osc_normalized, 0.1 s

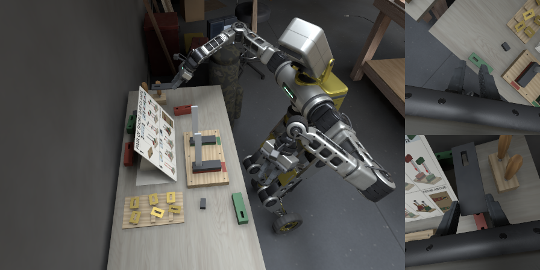R 549 -394 212, 63 -11 -77, -17 -98 -1, 45. L 385 358 330, 40 14 -91, 34 -94 0, 24. Base. Camera 726 796 1102, -18 -65 -74, -96 28 -1

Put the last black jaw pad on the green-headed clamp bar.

[-0.073, 0.107, 0.076, 0.000, 0.000, 0.000, 0.36, 0.000, 0.000, 0.000, 0.000, 0.000, 0.000, 0.57, 0.000, 0.000, 0.000]
